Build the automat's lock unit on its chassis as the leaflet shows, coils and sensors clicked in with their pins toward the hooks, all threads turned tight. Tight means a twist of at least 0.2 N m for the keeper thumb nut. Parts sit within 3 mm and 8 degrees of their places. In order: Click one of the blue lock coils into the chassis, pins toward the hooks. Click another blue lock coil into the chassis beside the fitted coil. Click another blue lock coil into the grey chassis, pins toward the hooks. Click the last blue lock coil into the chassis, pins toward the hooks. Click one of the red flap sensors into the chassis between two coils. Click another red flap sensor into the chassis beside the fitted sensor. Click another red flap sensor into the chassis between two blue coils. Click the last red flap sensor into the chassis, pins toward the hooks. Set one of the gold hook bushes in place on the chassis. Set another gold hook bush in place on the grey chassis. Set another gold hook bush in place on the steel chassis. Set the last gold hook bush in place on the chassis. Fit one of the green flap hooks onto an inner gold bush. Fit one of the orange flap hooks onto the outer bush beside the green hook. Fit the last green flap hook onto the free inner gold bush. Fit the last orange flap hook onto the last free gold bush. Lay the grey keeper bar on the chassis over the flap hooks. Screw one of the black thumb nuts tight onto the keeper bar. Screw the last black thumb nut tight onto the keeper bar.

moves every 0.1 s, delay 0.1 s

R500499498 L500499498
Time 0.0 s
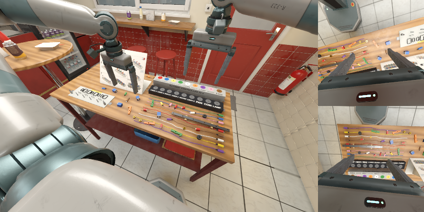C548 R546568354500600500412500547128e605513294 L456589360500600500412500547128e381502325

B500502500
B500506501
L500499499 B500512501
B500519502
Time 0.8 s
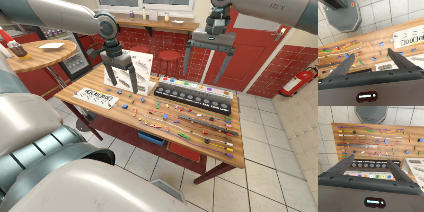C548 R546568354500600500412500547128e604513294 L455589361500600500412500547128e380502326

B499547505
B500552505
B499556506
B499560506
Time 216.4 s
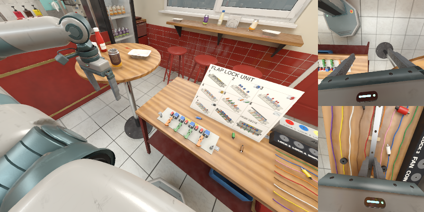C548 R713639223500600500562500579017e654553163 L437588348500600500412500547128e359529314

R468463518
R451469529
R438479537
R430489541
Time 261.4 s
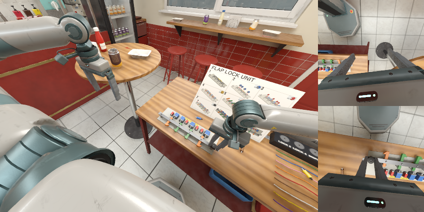C548 R570633302500600500420500561025e646555266 L437588348500600500412500547128e360529314

R501500499500547500500
R501500499500567500500e501507499
R501500499500575500500
R501500498500577500500
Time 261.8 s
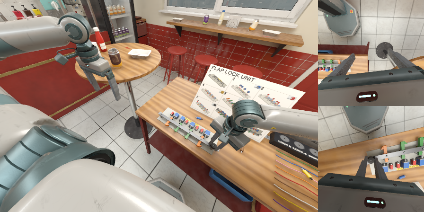C548 R570633303500600500466500594025e646556266 L437588348500600500412500547128e360529314

R501500498500578500500
R501500498500578500500e500509499
R501500498500578500500
R501500498500578500500
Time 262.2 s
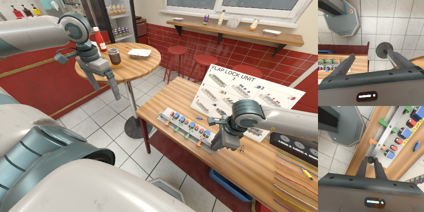C548 R570633302500600500549500587025e646560266 L437588348500600500412500547128e360529314

R501500498500578501500e500508498
R501500498500578501500
R500500498500578501500
R500500498500578500500
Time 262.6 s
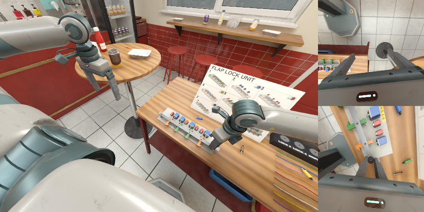C548 R570633302500600500598500521025e646562265 L437588348500600500412500547128e360529314

R500500498500578500500e500510499
R500500498500578500500
R500500498500578500500
R500500498500577500500
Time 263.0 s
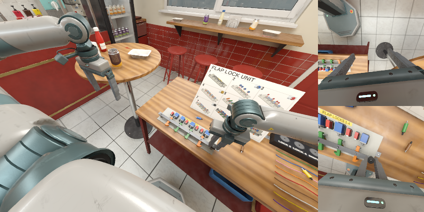C548 R570633302500600500580500441025e646565265 L437588348500600500412500547128e360529314

R500500498500578500500e499510499
R500499499500495500500
hold
R501499499
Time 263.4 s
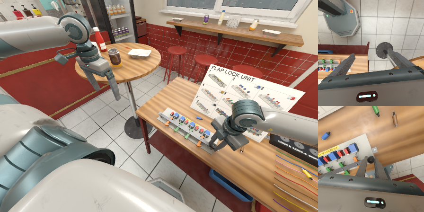C548 R570633303500600500548500413026e645567265 L437588348500600500412500547128e360529314

hold
hold
R500499499500508500500
R500499499500518500500
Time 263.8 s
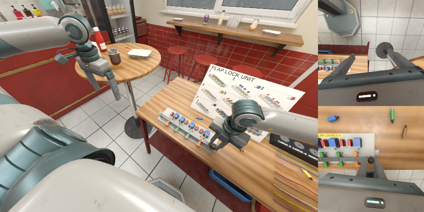C548 R570633303500600500567500426024e645566265 L437588348500600500412500547128e360529314

R500499499500520500500
hold
hold
hold
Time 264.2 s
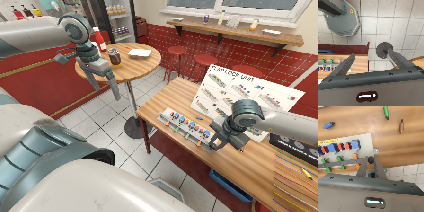C548 R569633303500600500557499418024e645567265 L437588348500600500412500547128e360529314

hold
hold
R500499499500503500510
hold
hold
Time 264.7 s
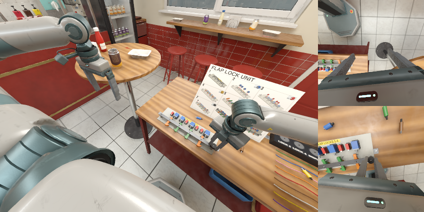C548 R569633303500600500556499417034e645567265 L437588348500600500412500547128e360529314

hold
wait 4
R501500498
hold
hold
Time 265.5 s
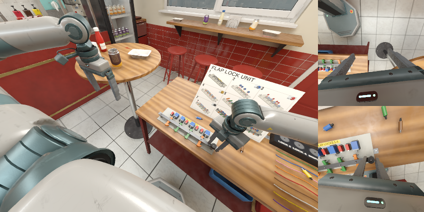C548 R570633303500600499555499416034e645567265 L437588348500600500412500547128e360529314

R505491496
R512483493501500500507
R530480485
R549483476
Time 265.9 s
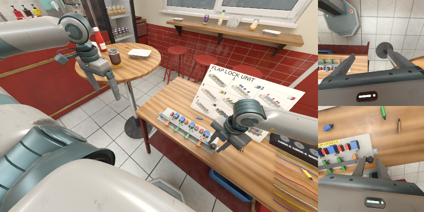C548 R572630301500600500555500416041e648565262 L437588348500600500412500547128e360529314

R565490468
R574495463e536489413
R578499461e530490408
R578500461e524488406
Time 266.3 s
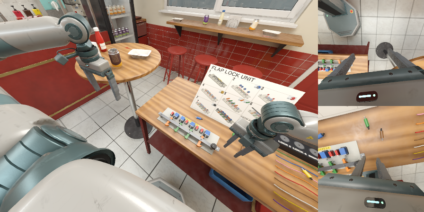C548 R591627293500600500555500416041e659561237 L437588348500600500412500547128e360529314

R578500461
R579500462
R579500461
R579501461
